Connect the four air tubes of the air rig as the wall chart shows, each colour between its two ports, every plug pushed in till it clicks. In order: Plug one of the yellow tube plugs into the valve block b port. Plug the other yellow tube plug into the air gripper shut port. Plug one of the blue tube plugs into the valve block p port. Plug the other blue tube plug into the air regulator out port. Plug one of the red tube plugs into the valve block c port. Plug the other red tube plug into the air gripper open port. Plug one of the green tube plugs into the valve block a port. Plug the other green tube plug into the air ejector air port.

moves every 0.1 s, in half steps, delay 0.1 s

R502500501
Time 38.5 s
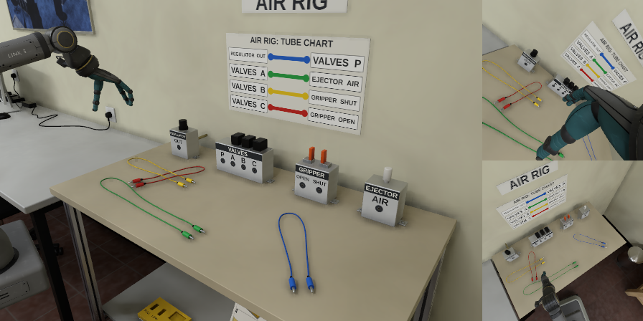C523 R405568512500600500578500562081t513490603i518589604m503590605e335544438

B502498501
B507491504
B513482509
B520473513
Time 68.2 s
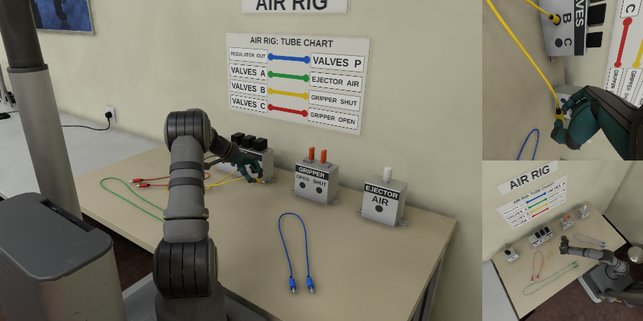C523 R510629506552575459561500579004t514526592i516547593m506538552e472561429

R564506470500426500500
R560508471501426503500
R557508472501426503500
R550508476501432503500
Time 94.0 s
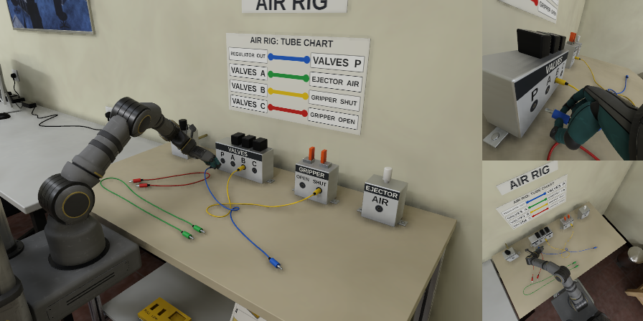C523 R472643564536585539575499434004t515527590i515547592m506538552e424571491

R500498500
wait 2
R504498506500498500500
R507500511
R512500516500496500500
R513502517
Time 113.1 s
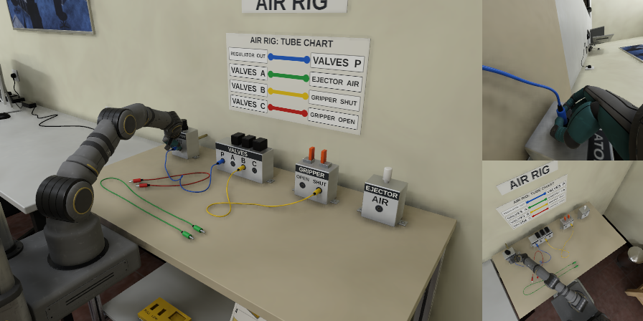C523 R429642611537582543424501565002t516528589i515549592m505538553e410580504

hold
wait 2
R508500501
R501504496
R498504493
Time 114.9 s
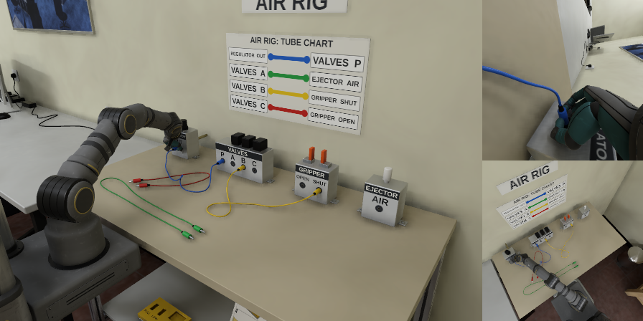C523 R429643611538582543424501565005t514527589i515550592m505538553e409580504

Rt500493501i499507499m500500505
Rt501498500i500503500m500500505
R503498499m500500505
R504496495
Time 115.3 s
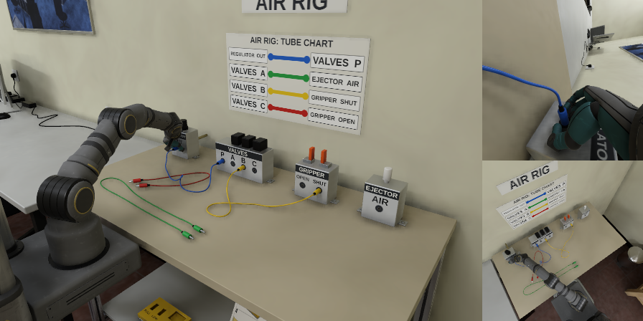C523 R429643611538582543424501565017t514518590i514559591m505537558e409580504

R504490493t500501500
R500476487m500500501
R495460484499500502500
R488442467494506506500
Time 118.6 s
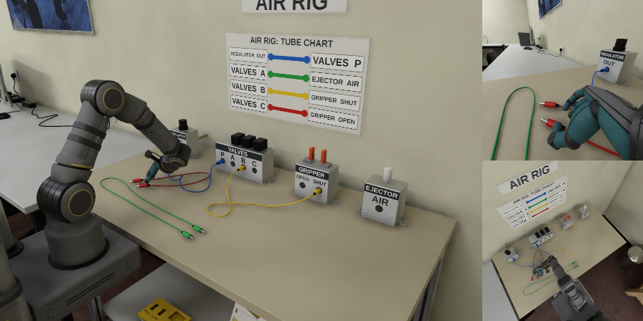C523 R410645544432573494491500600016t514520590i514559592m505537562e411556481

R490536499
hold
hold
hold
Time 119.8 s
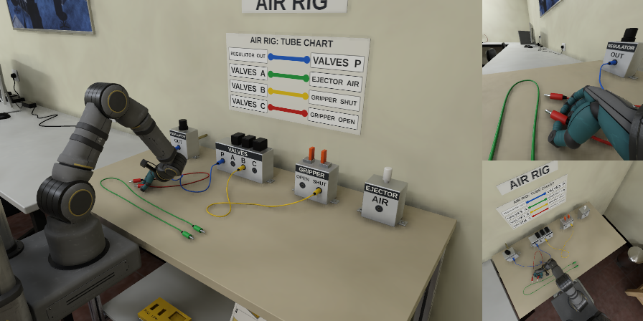C523 R407652544432573494491500600010t514521591i515551592m505537563e413558484

Ri500495500
Ri500495500
Rt500505499i501496498m500500499
Rt501514495i502489492m500500497
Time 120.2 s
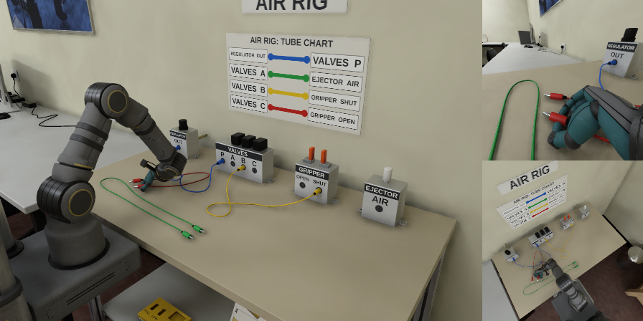C523 R407652544432573494491500600008t514520591i516546592m505537563e413558484

Rt502521490i504484486
Rt503522488i504482484m500500497
Rt503522487i504480483m500500497
hold
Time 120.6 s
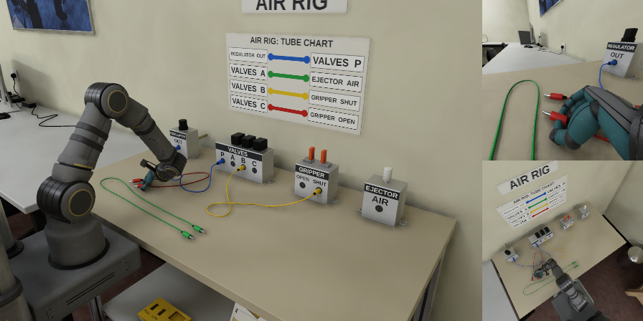C523 R407652544432573494491500600004t514524591i516545592m505537560e413558484

Rm500500497
Ri505479482
hold
Rm500500498
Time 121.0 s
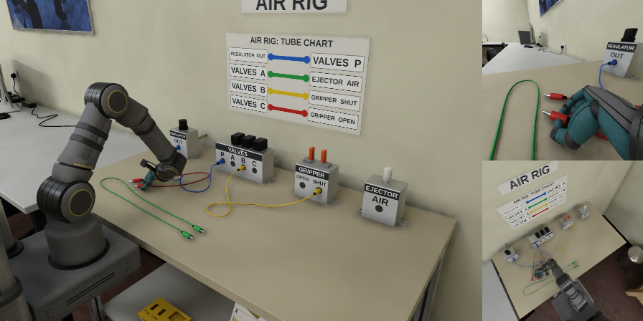C523 R407652544432573494491500600003t514526591i516546593m505537556e413558484

hold
hold
Rm500500498
R500502500
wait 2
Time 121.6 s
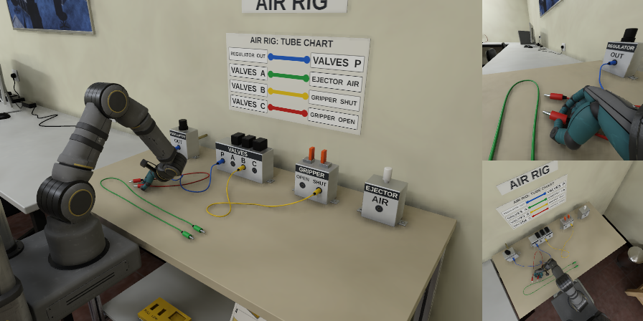C523 R407652544432573494491500600003t515526591i516546593m505537553e413558484

hold
R511484499
R522466497500502500500
R537440495500512500500
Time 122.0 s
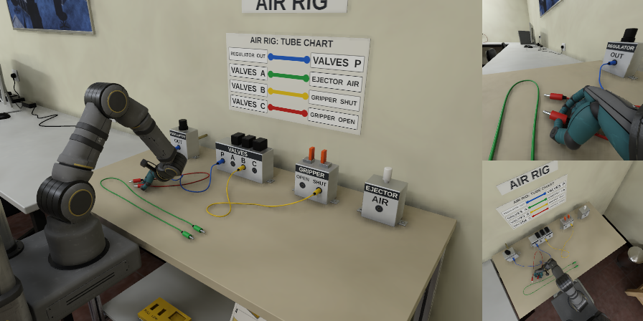C523 R408651544432573494492500600003t515526591i516546593m505537553e413558484

R551424491500524500500
R568418486500542500500
R583426483500556500500
R595444480500566500500
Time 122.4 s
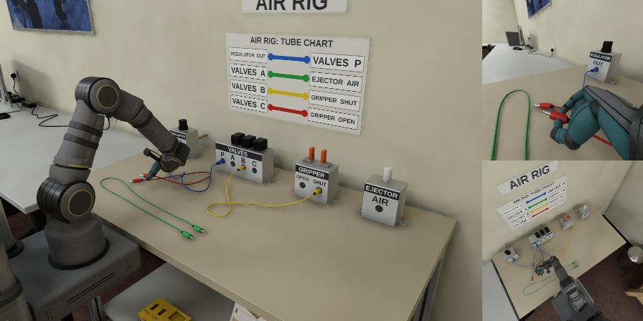C523 R416640543432573504505500600003t515526591i516546593m505537553e410553477

R601464480500572500500
R599482479500574500500
R597492481500576500500
R592498481500576500500
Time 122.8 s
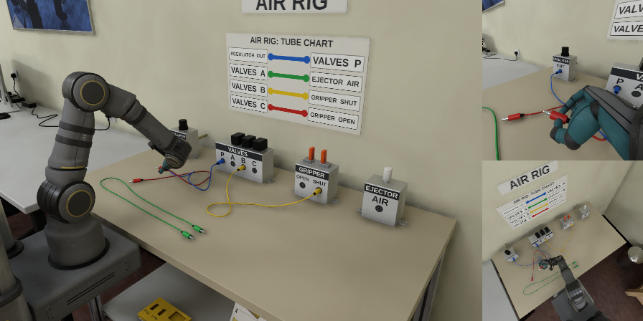C523 R431634541438573529542500591003t515526591i516546593m505537553e407548468

R590500483501576498500
R586500481499576497500
R583500483498576499500
R581500484498576499500
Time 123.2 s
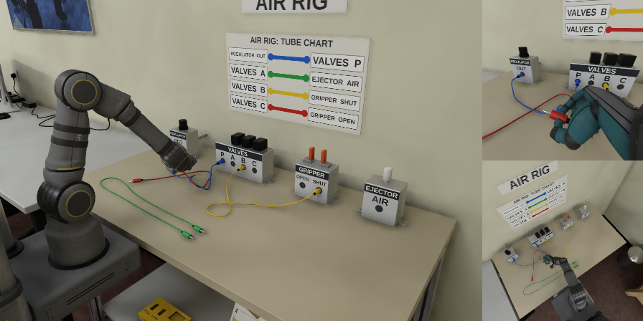C523 R446634539455573551575500566003t515526591i516546593m505537553e405546463

R580500486498576499500
R580500486498576499500
R580500486498576499500
R582502486498576499500
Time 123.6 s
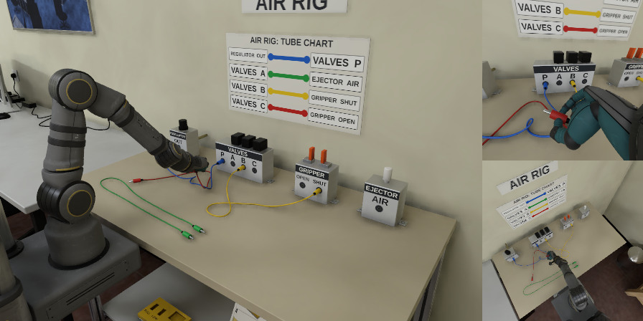C523 R459634537479574564595500531003t515526591i516546593m505537553e402546462

R582502486498576499500
R584504487497576501500
R588504486497576501500
R590504487498572499500
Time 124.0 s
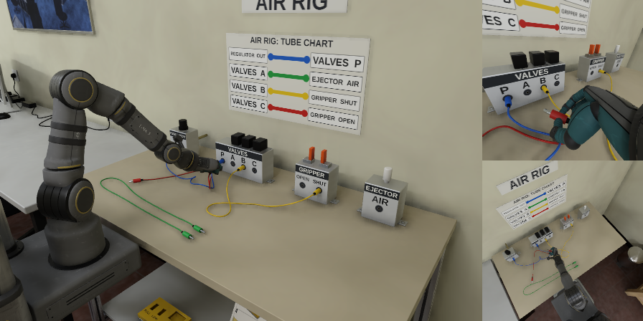C523 R473634535506574567600501490003t515526591i516546593m505537553e400547467

R592500489499570497500
R592498500499564496500
R593500517500560494500e407690686
R582508533501550492500e438708654
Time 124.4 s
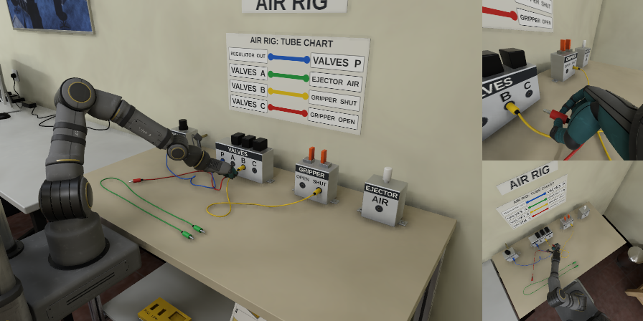C523 R488636532529576559589502454003t516526591i516546593m505537553e390557489

R566524542500540494500e478688608
R548538541499526496500e501648568
R535540536499514497500t501519488
R523532526
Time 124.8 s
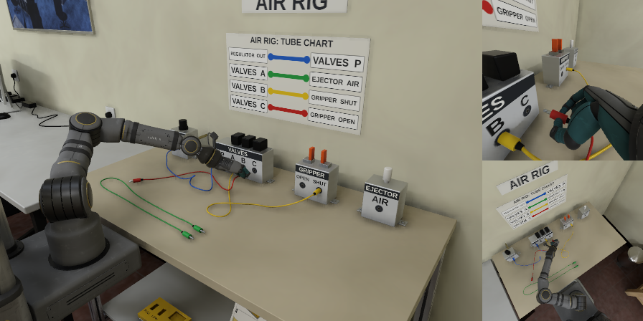C523 R499640538542575552577500436003t515526591i516546593m505537553e383586509

R514518515500502500500
hold
hold
R501500498
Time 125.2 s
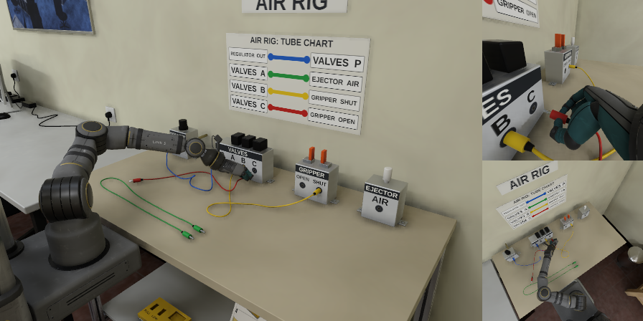C523 R501643540543575551576500435003t515526591i516546593m505537553e385593512

hold
hold
R505498504494498504500
R510496509489496507500
R514494515489496509500
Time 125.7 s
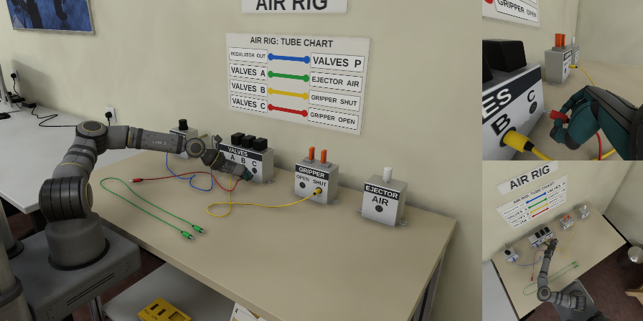C523 R501643540542576550576500436003t515526591i516546593m505537553e385593512

R514496515491496508500
R514498515494498504500
R511498512
R511498510
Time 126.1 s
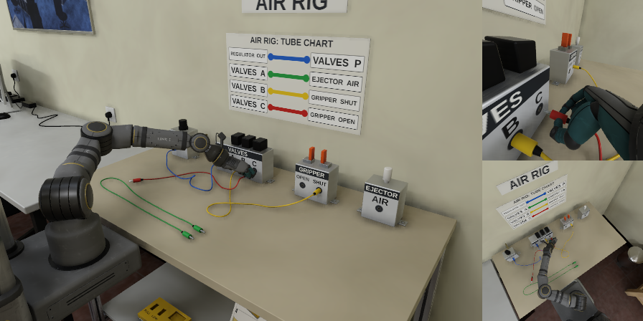C523 R503642543538580547578500437003t515526591i516546593m505537553e389594512

R510498509
R507500511
R507500511
R509500511
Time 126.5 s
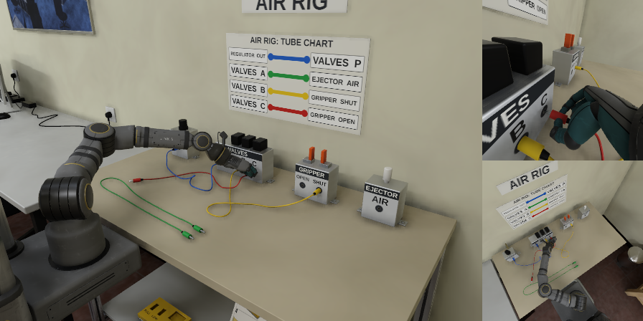C523 R504642545538580547578499437003t515526591i516546593m505537553e391595512

R509498511
R510500516
R511500518
R511500518
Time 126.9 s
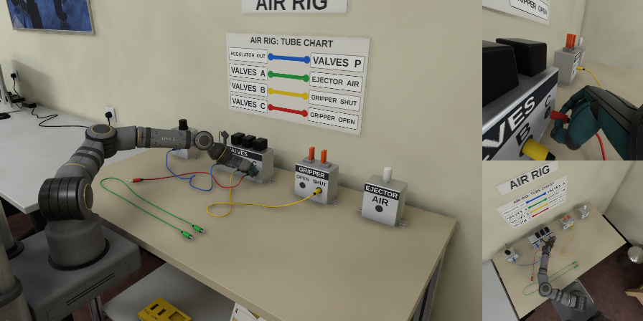C523 R505642546538580547578500437003t514526591i515546593m505537553e392596513

R511500518
R510500520
R512500521
R510502520t503518489i506478480
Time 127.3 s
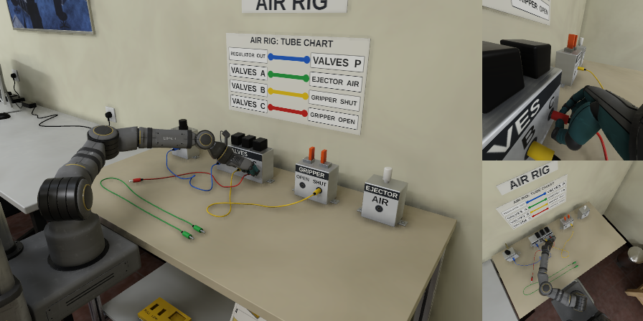C523 R506642547539580547577500437002t513527590i515546593m505537553e394597513

hold
R508500515t504520488i505478482
hold
R508500515
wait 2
R504502508
R500502500
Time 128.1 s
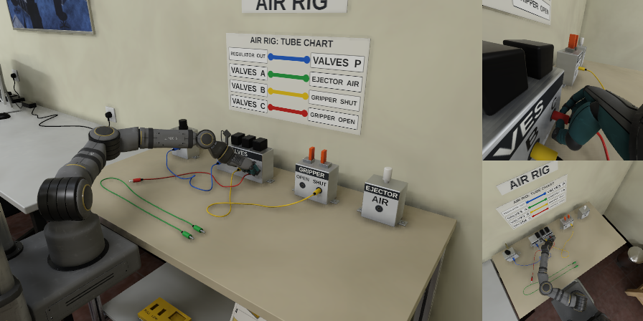C523 R506642548539580546577500436002t512527590i515546593m505537553e395598513

R497502495
R496502494
hold
R499502497
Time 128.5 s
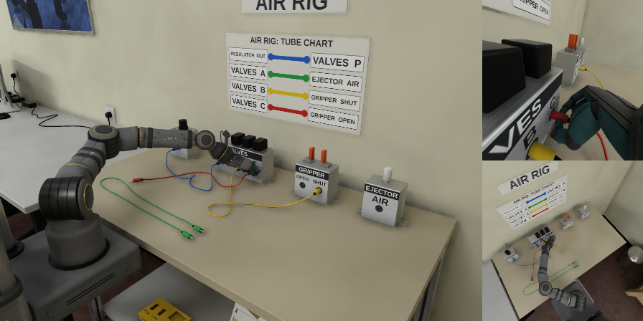C523 R506642547539579547578500437003t514527590i516546593m505537553e394597513

R502500501
R505500504t502516491i504482488
Rt500506497i501493496
Rt500499500i500501500
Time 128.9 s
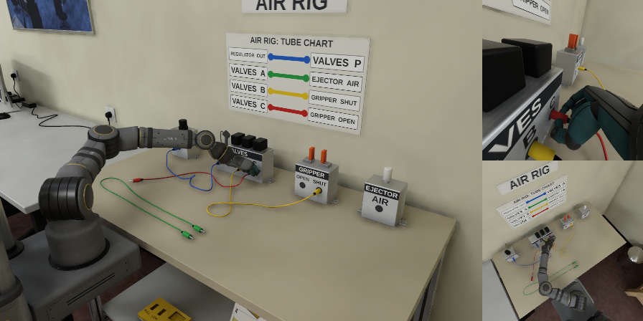C523 R506642547538580547578500437003t514526591i515546593m505537553e394597513

Rt500498500
R503502503t500498500i500501500
Rt500497500i500502500
Rt500495500i499507499m500500501
Rt500491501i499513498m500499505
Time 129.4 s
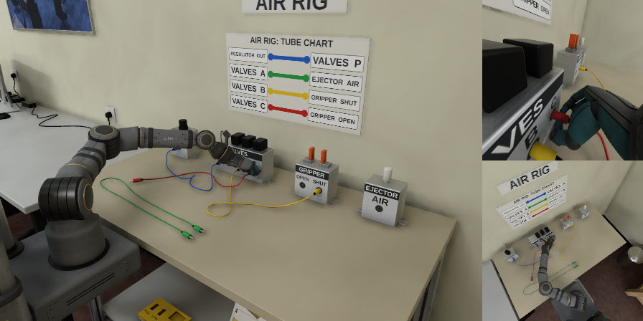C523 R506642548538580547578500437007t514524591i515549593m505537553e394597513

Rt500495500i499509499m500499506
Rt500500499m500499506
Rm500500503
R497498501i500499500m500500503
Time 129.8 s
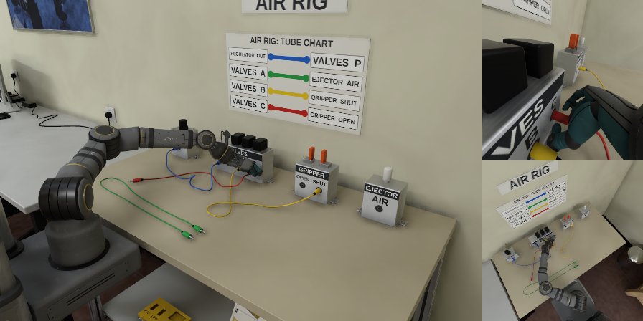C523 R507642548538580547578500437017t514518591i514559592m505536558e394597513

R496492501t500501500m500500504
R493478496m500501504
R488462492500498500500m500501504
R473442487500490500500t500500501m500501502
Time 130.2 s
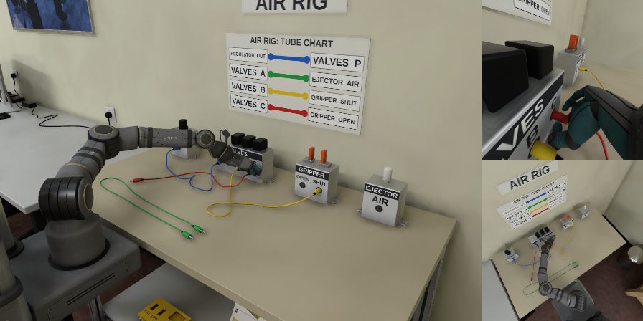C523 R506641548538580547578500437015t514520590i514559592m505536562e393596513

R452434485502478501500m499500500
R425444491502458501500m500500499
R406466499502442501500
R398488505502432501500
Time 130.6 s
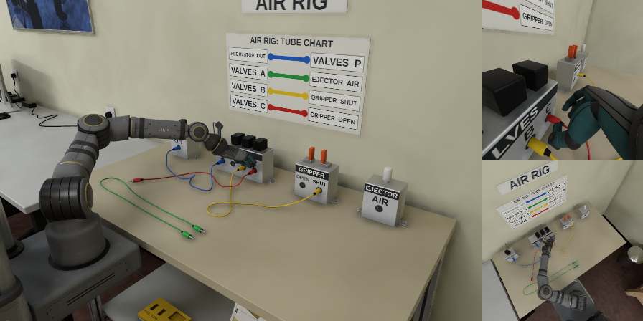C523 R501633546535579550582500442015t514520591i514559592m505537563e387585509

R399500507502430501500
R413502508500436500500
R430494509502442501500
R442486511503450499500
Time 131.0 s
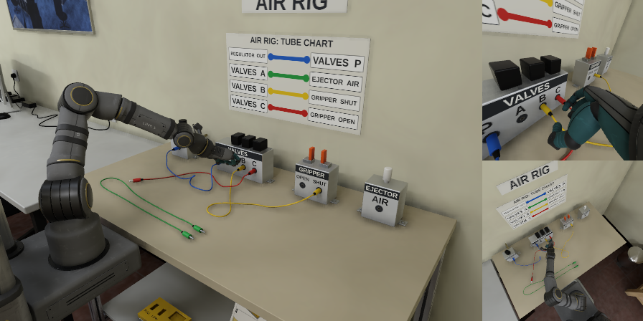C523 R483632547513579560597501477015t514520591i514559592m505537563e391559490

R450482511503452499500
R455480511503454497500
R457484509503456499500
R459488510504456501500
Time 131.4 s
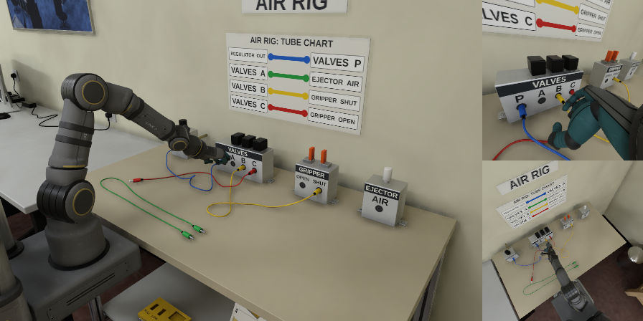C523 R474631549498579562600500504015t514520591i514559592m505537563e405549471

R455492509503454503500
R453494508503452503500
R451494509503448503500
R446492512503442503500
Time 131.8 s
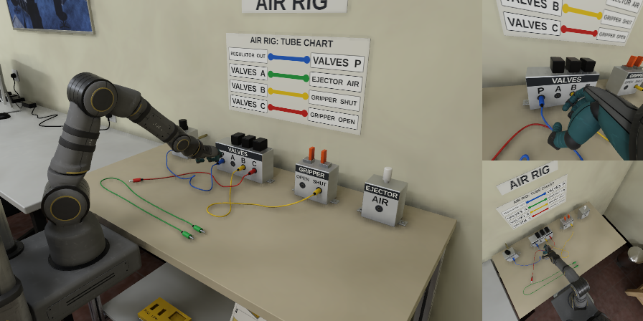C523 R466630550483578560596500528015t514520591i514559592m505537563e414549460

R439490512505434504500
R435488513505428504500
R433488512505426504500
R431488513504424506500
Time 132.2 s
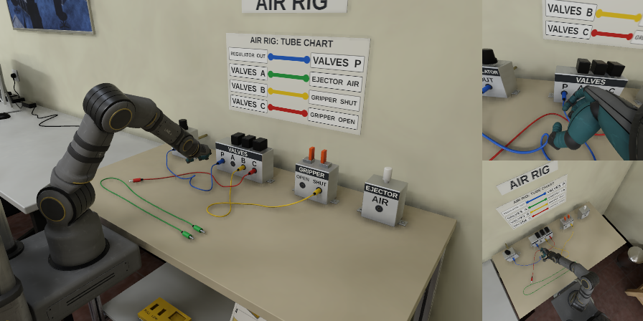C523 R455630552464578551582500558015t514520591i514559592m505537563e428555448

R431492513504424506500
R426494514504424506500
R424496515502424507500
R417496517502424507500
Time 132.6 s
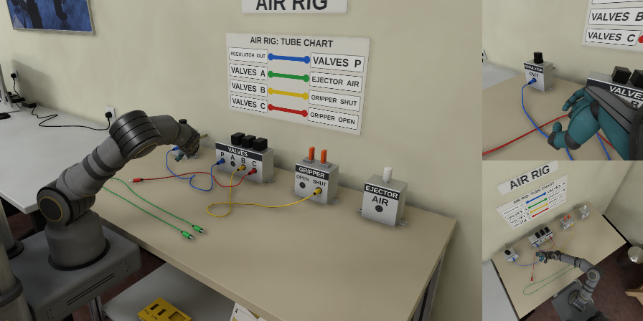C523 R443628553445576534552500585015t514520591i514559592m505537563e442569441

R412496518500424506500e548578553
R406504518501424504500e539574567
R402514519501426504500
R403538519499430504500
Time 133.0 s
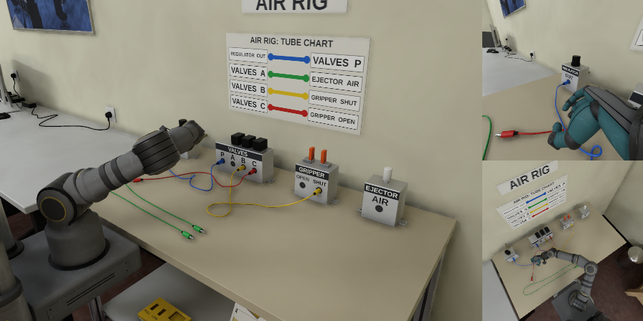C523 R429627555434575509514500599015t514520591i514559592m505537563e450581448

R410556517499436504500
R429562513499452502500
R444556509499468502500
R465538504
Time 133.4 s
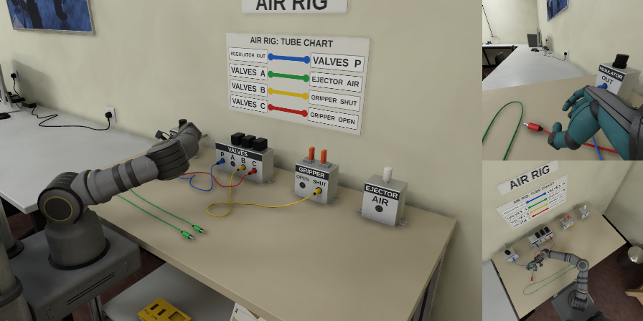C523 R415634557434573485478500598015t514520591i514559592m505537563e453591462

hold
R494508500
hold
hold
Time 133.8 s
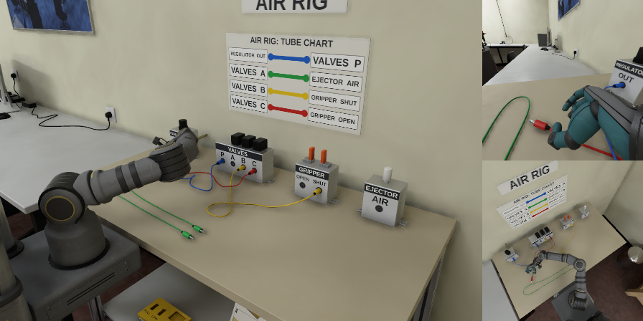C523 R410639558435573480471500596015t514520591i514559592m505537563e453594465

hold
R487508496
R470518490
R449530484
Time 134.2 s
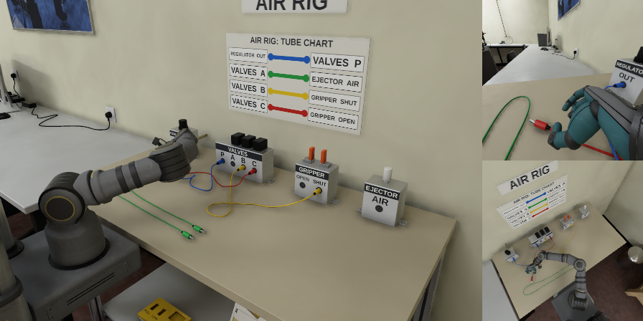C523 R410640557435573480471500596015t514520591i514559592m505537563e453594465

R435540481502498501500
R442548484
R457552488
R477546493500500500500
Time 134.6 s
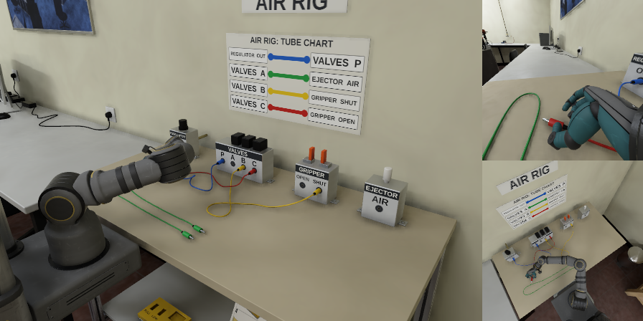C523 R401646555435573480471500596015t514520591i514559592m505537563e453594465

R489534496
R497520497
hold
hold
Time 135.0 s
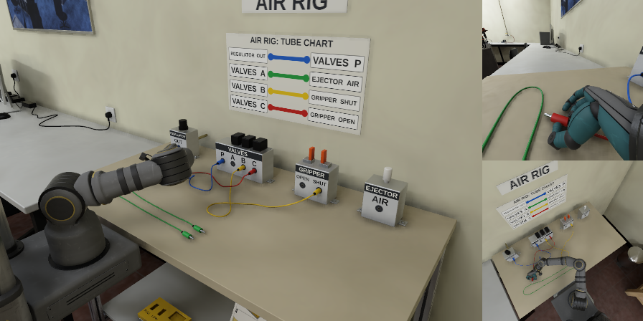C523 R399651554435573480471500596015t514520591i514559592m505537563e453597465

Rt501503500i500497500
Rt501505500i501495500
hold
Rt500499499i501495500
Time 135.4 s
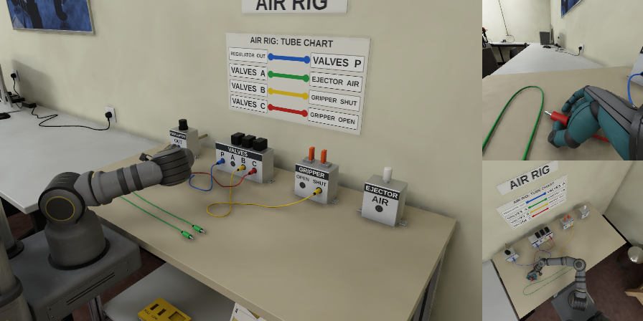C523 R399652554435573480471500596011t515523591i515555592m505537563e453597465

Ri500495500
Ri500495500
Ri500495500
Ri501495500
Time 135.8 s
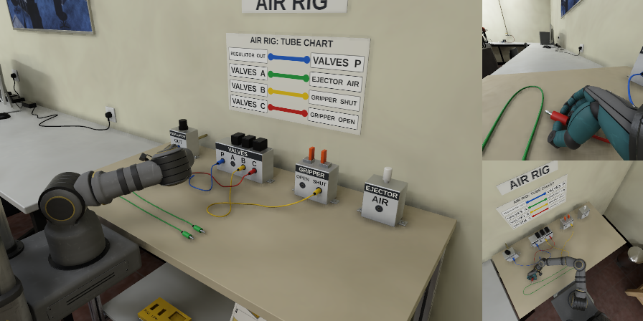C523 R399652554435573480471500596010t515521590i515550592m505537563e453597465

Ri501495500
Ri501495499
Rt500505499i500496497m500500499
Rt501514495i502490492m500500497
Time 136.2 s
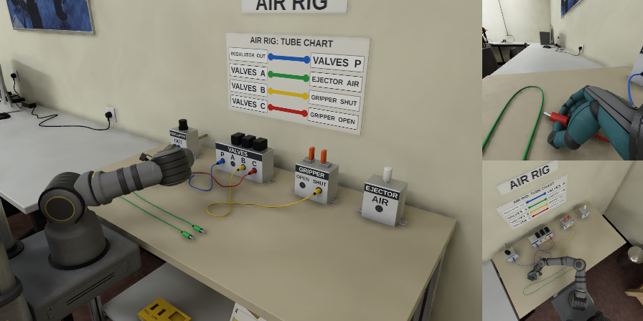C523 R399652554435573480471500596007t514521590i516545592m505537563e453597465

Rt502521490i504484487
Rt502521489i504482486m500500497
Rt503522488i505480484m500500497
Ri505479483
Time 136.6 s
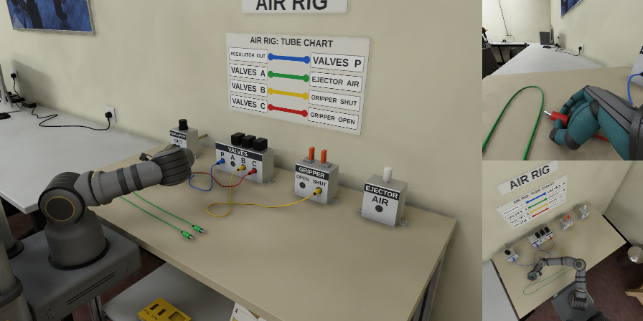C523 R399652554435573480471500596004t515525591i516546592m505538560e453597465

Rt502521487m500500498
Rm500500498
hold
Ri505478481m500500498
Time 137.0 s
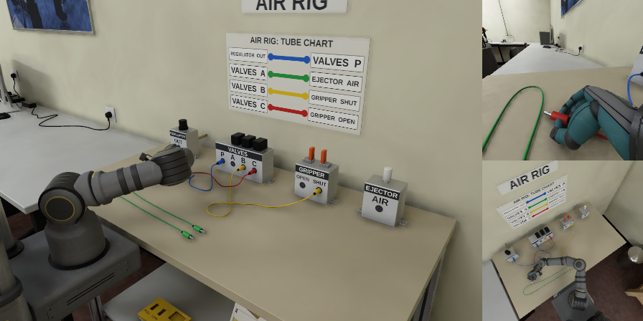C523 R399652554435573480471500596004t515526591i515546593m506538557e453597465

hold
R507492498m500500498
R519478493
R538460487500504500500e505486466
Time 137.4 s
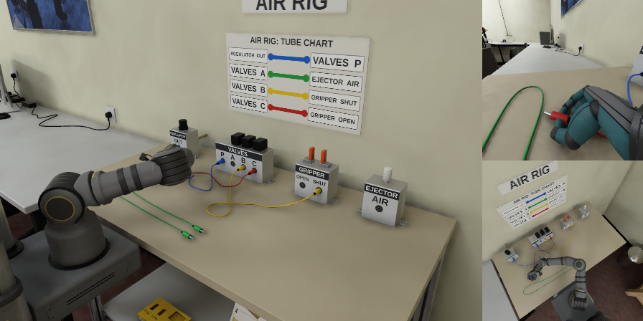C523 R399651554435573480471500596003t514526591i516546593m506538555e453597465

R555440478500512500500m500500498e504474447
R570430472500522500500e502462427
R581426465500532500500e498454413
R595434459500542500500e492454401
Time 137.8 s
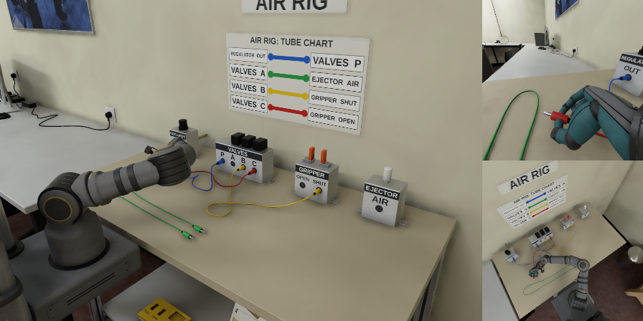C523 R407643551434573485478500597003t514526591i516546593m506538553e454593459

R608446453500550500500
R622464447500558500500
R632478443500566500500
R635492440499572502500
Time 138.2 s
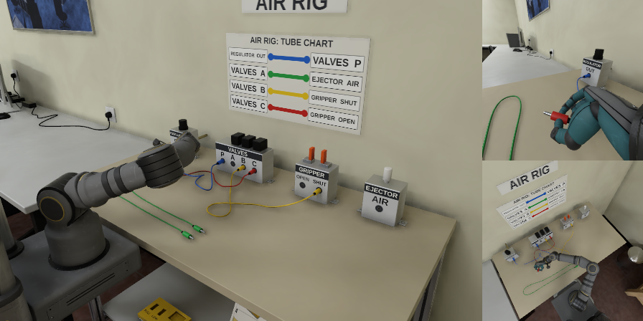C523 R421635545432574501500499600003t514526591i516546593m506538552e452586442

R633498440499576502500
R628500442500576500500
R625500444500576500500
R622500447500576500500
